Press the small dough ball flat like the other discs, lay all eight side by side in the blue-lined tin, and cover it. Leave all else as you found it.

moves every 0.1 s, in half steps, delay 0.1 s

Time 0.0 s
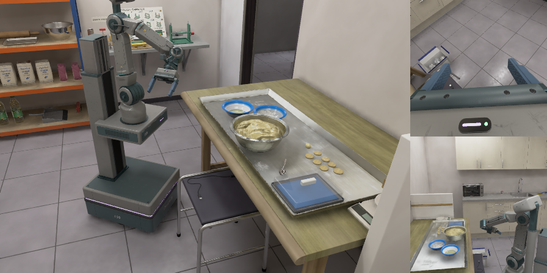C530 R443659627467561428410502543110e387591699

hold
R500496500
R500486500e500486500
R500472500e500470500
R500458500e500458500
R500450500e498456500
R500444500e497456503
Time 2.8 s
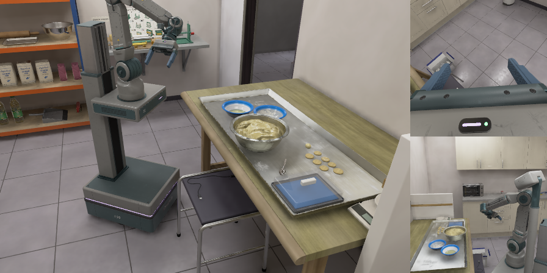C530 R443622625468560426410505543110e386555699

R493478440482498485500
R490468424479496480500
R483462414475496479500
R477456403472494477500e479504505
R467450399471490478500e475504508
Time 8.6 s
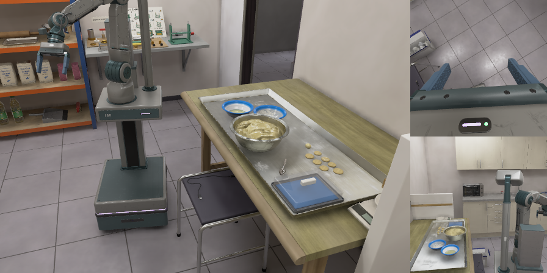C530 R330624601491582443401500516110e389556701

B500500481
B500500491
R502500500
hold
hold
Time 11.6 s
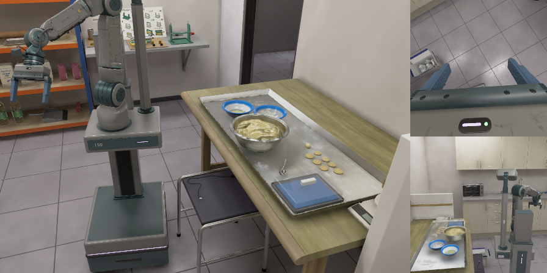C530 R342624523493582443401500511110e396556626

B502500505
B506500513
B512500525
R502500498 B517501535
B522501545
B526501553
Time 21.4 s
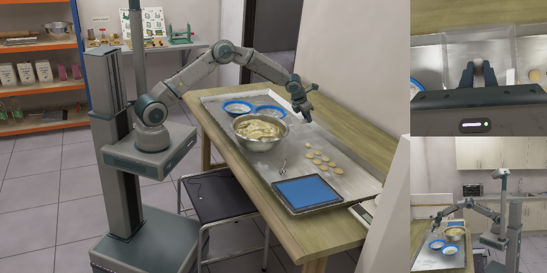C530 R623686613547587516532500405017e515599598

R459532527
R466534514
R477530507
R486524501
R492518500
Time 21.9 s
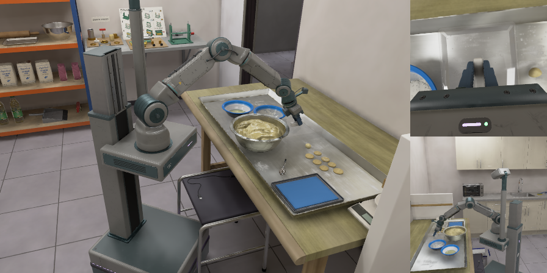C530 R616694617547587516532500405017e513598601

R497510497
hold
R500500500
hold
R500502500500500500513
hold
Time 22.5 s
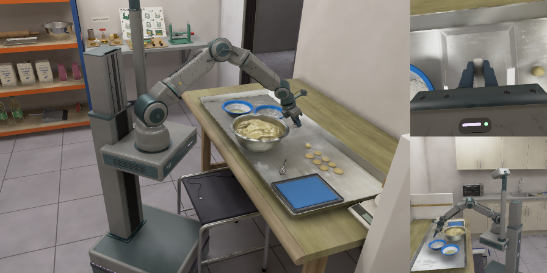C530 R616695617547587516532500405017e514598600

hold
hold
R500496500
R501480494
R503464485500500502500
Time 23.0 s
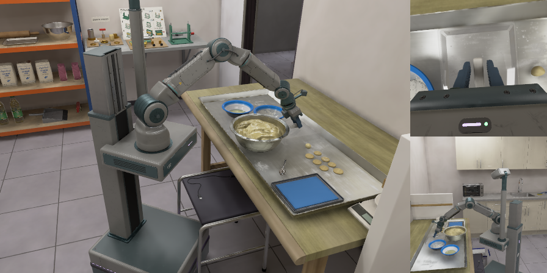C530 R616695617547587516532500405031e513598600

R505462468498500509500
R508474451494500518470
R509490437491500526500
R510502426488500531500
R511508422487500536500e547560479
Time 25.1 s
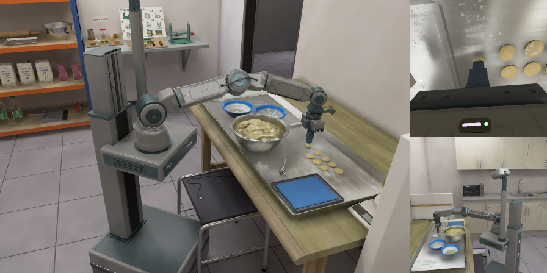C530 R621702583500600500532500405000e533628585

R500518500
R500518500
R500518500
R500518498
R500520498
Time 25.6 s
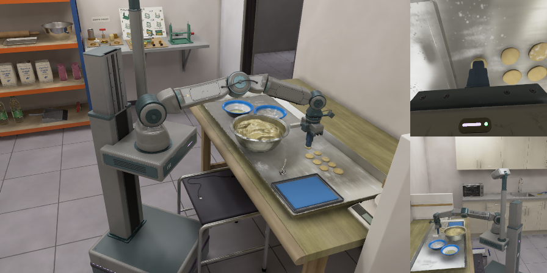C530 R621706583500600500532500405000e534631585

R500524498
hold
R498518500
R498518500
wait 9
R498498498
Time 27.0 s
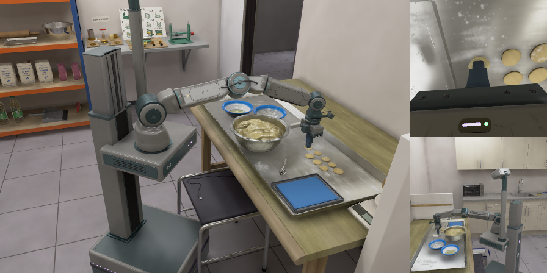C530 R621707583501600500532500405000e534631585

R498482498500500500540
R502472500503500493540
R504464501506502482539
R505466503509504476500
R504470501508504472500
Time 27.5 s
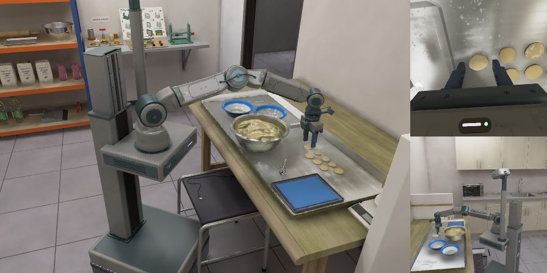C530 R621702583508600503531500405051e532624587

R504478501507504476500
R504484499505502485500
R502492500503500493500
hold
hold
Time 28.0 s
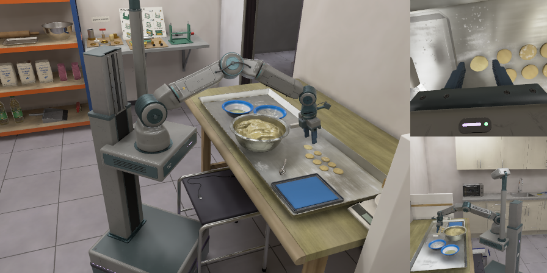C530 R622697583523597507530500405051e526612590

hold
R500520500
R500538502
R500544502
R500534502
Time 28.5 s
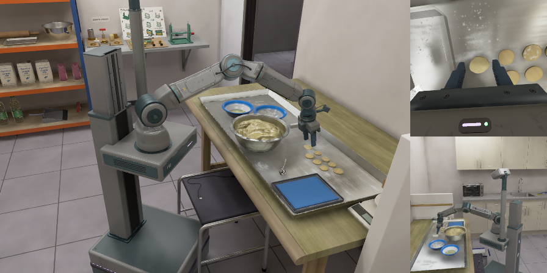C530 R622702584522597507530500405051e527614591

R500528500
R500526498
hold
hold
R500504500500500500485
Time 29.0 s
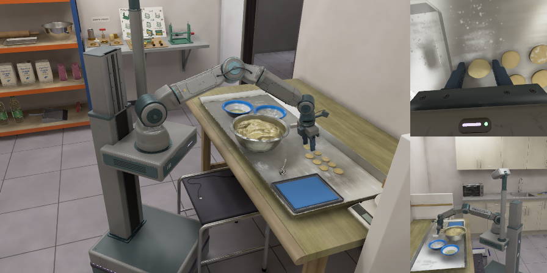C530 R622707584523597507530500405051e528617591

hold
hold
R500504498500500500497
hold
hold
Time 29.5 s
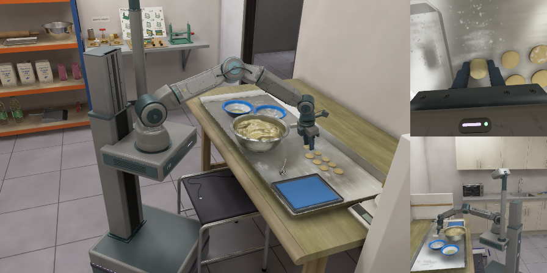C530 R622707584523597507530500405034e528617591

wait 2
R497484495
R495466487
R490452474
R483458459
R475472434
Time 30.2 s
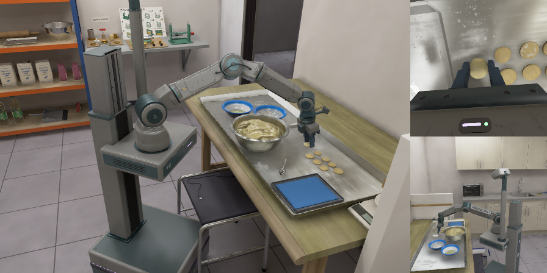C530 R620700579523597507530500405034e526610589

R466488411
R461500396
R458502394
R458500393
R458500393
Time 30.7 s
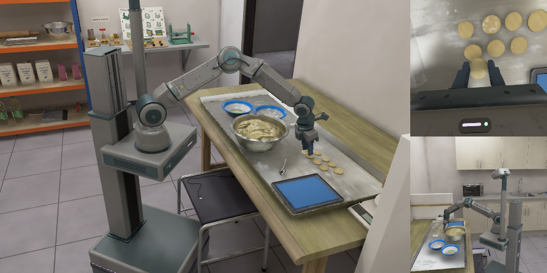C530 R612699557523597507530500405034e524603581

R458500393e494474438
R458502393
R458502393
R458500394
R458500394
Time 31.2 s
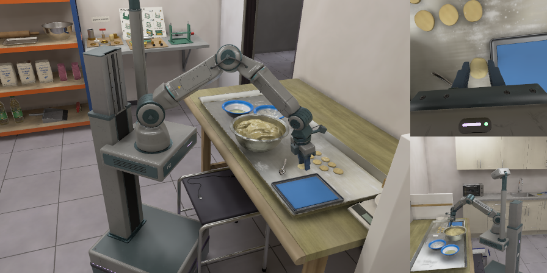C530 R600699527523597508530500405034e523596563

R458500393
R458502393
R458500393
R458500394
R462500402
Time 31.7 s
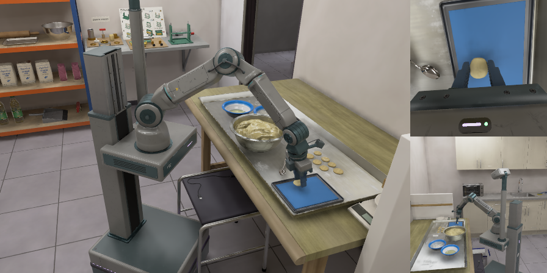C530 R590699503523597508530500405034e521595550

R471502423
R478502446
R490500472
R496500491
hold
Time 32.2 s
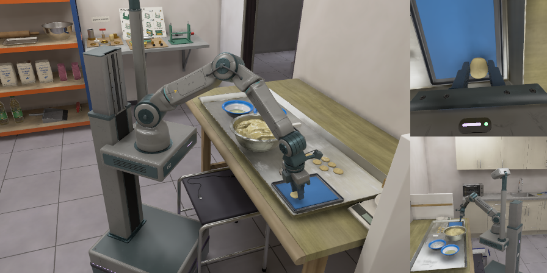C530 R585699487523597508530500405034e520597539

hold
hold
R500512500
R498524500
R498530500
R498522500500502500515
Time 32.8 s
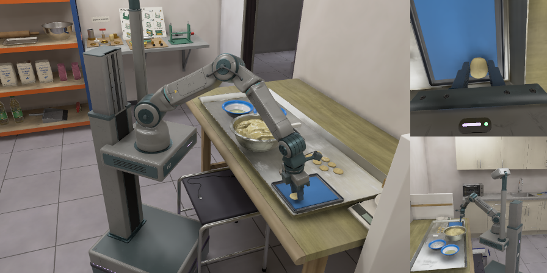C530 R584702488523597507530500405034e521598539

R498512500
R500506500
hold
hold
hold
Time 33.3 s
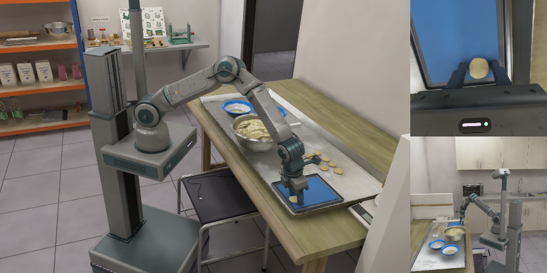C530 R584705488523597507529500404049e522599538

R505478505
R515460513500500500504
R536458531500506500500
R555472547500516500500
R577488563500522498500
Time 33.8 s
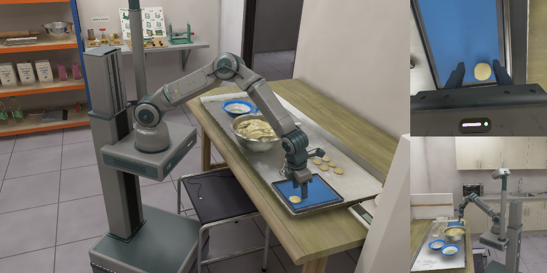C530 R591698493523597506525500403053e522598544

R587494571499526496500
R590500574499528496500
R590500574500528498500
R588500573500528498500
R590500572501528496500
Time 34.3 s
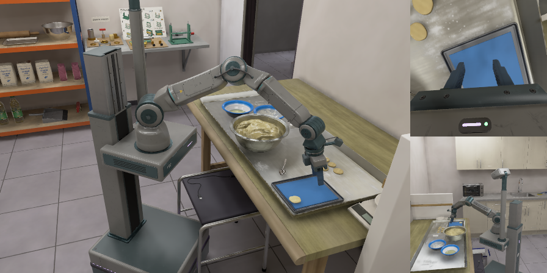C530 R611697510526597500503499400053e528605555

R590498574501528496500
R590498572501528496500
R587500571500526498500
R583500568500526498500
R568500557502520498500
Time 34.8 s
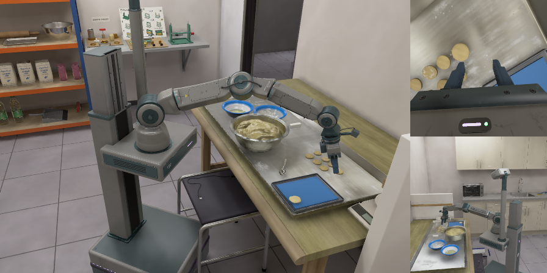C530 R635697530527596493477499403053e537629562

R548500541501514496500
R525498521502508498500
hold
hold
R502498498500500498500
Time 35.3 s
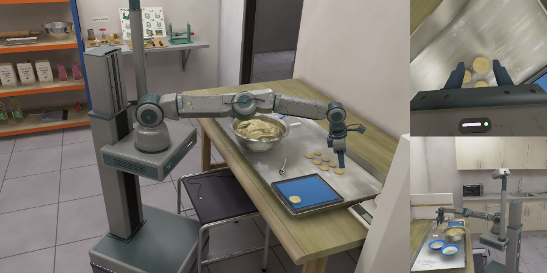C530 R642697535527596492470500405053e539641555

hold
hold
R500498500
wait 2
R500498500
hold
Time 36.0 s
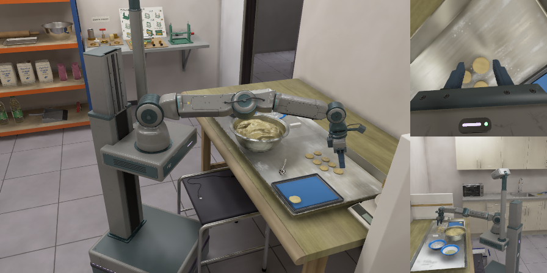C530 R642697535528596491470500405053e539641555

hold
hold
R498518498500506500495
R497534497500514500500
R497542497500514500500
R499536496500510500500
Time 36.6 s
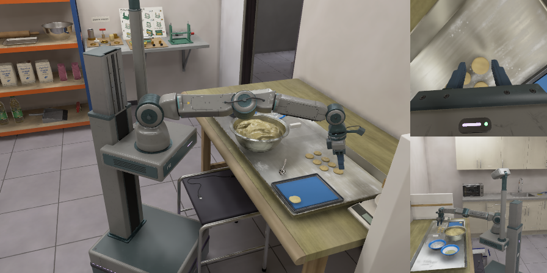C530 R642701535527596490465500406048e539643557

R498530498
R498526498
hold
R500506500
hold
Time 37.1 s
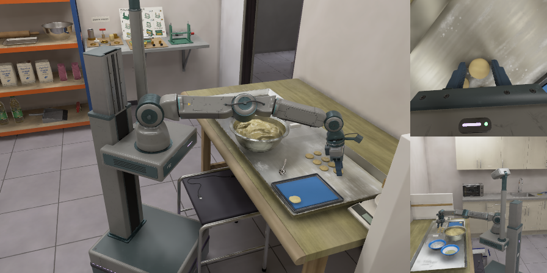C530 R641707534527596489462500408048e539645557

R500504500500500500485
hold
hold
hold
hold
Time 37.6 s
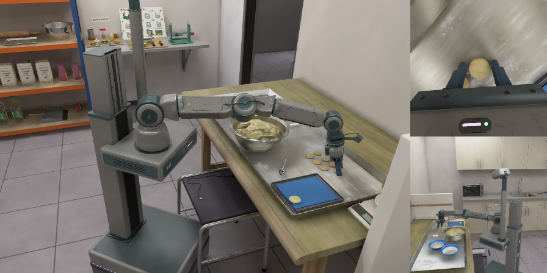C530 R641707534527596488462500408048e539645557

hold
hold
hold
R498484498
R493464495
R479450488500498500500
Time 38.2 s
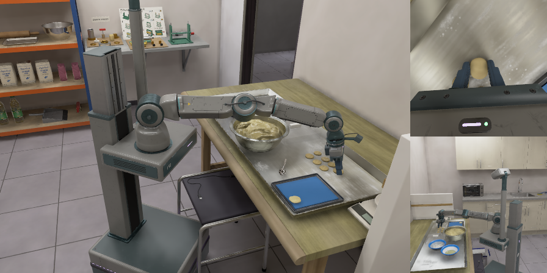C530 R641706534527596489462500408033e539641559

R463456480500496500500
R442472468500492500500e475394544
R423488460500488500500e470394533
R408498453500484500500
R399502449500482500500
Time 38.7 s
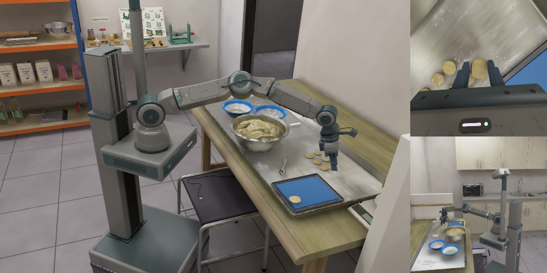C530 R630698528528596491467500406033e535621567

R394504448500482502500
R392502446498482502500
R394502446498482502500
R394502446500482502500
R396504445500482502500
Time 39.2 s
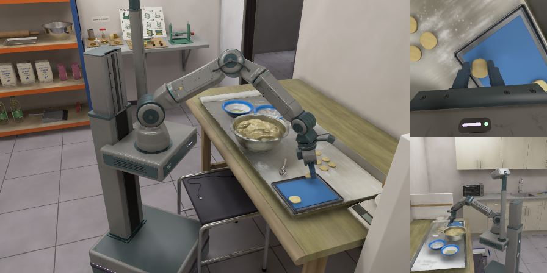C530 R604698516529595495483500401033e525599564

R398502447500482502500
R415500457500484500500
R438500469500488500500
R466502483
hold
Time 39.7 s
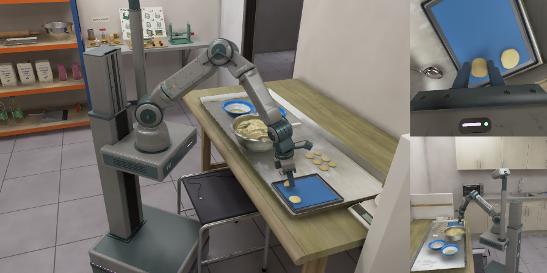C530 R581699504530595499497500400033e515587552

R498500498
hold
R500500500
R500508502
R502520502
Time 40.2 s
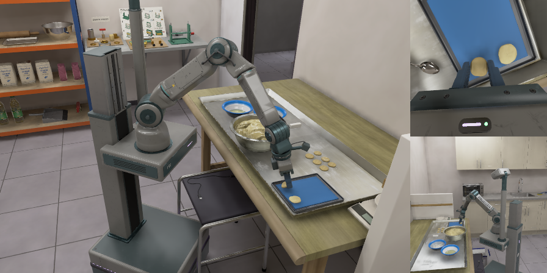C530 R580699503529596499498500400033e515587552

R502528502
R500528500500500500513
R500516500
R500506500
hold
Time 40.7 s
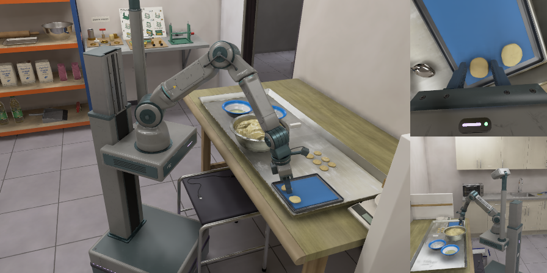C530 R580704503529596499498500400046e517589550

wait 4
R505480503
R515462511
R537458527500504500500
R559472544500508502500
R578488558501512504500
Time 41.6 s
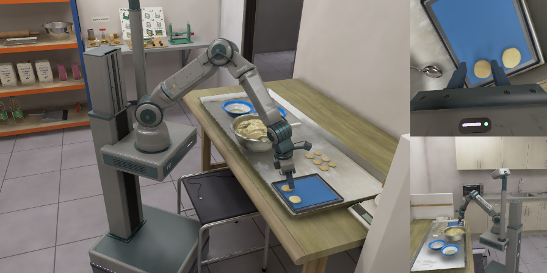C530 R585698507529596499496500400046e517589557

R588496565500514502500
R591500568500514502500
R591500568500514502500
R593500568500514502500
R593500568500514502500
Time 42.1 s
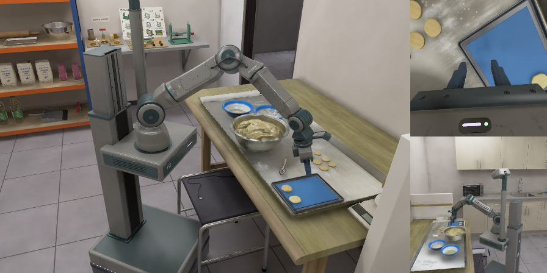C530 R605697522526596496485500401046e525599568

R593500568500514502500
R593500568500514500500
R588500565500514500500
R583500562500512500500
R568500550502510500500
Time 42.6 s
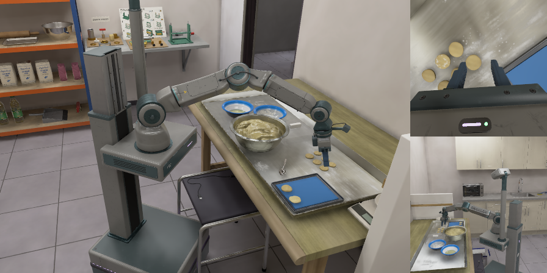C530 R630697540523597493472499404046e535625572

R551500538502506500500
R527498521502504500500
R510498508
hold
R502498502
